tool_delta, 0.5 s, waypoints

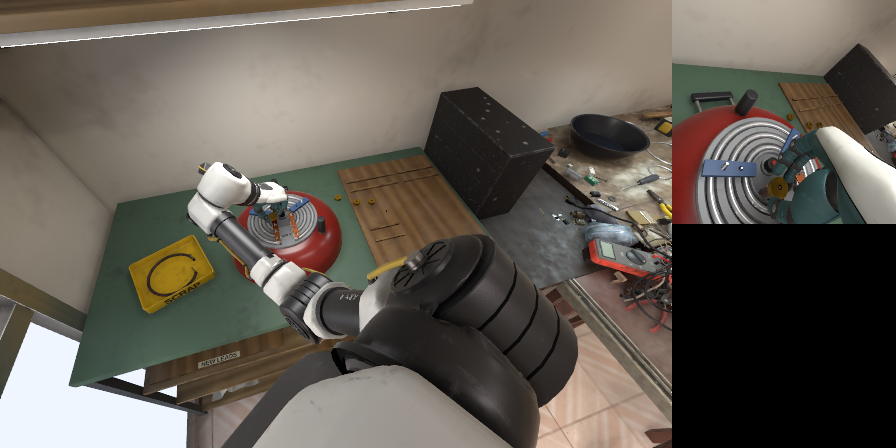R -178 586 511, -1 100 0, 62 0 78, 22, tips 13 27 124, 24 64 125, 6 64 125, -10 42 56, -22 42 51. Base. Head -51 51. Camera 732, 0 78 63, 100 0 0

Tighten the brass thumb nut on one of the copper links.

R498501496500499376505t500498500i500502500m500504501r500499506l500499503 B500500500
